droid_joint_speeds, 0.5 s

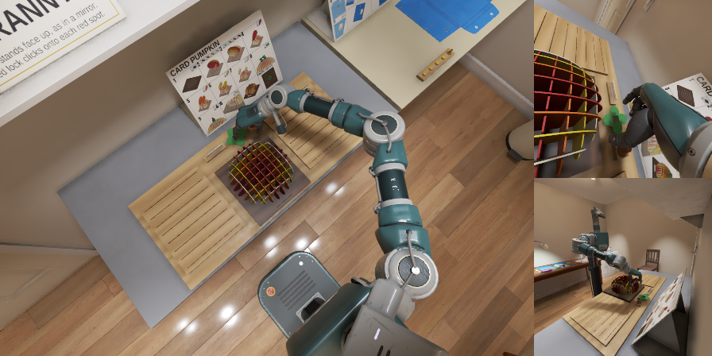R joints 80 45 -100 63 132 -44 -64, 657 -209 131, 5 10 -99, 52 85 11, 46, tips 15 5 124, 15 88 126, 6 44 74, -9 40 66, -21 39 59. Torso joints 764. Base. Camera 274 37 1082, 20 -19 -96, -65 -76 1

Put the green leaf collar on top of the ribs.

[-0.12, -0.49, -0.13, -0.66, -0.05, 0.12, 0.28, 0.52, 0.000, 0.000, 0.000, 0.000, 0.000, 0.000, 0.000, 0.000, 0.000, 0.000, 0.000, 0.000, 0.000, 0.000, 0.000, -0.001, 0.000, 0.000, 0.000]
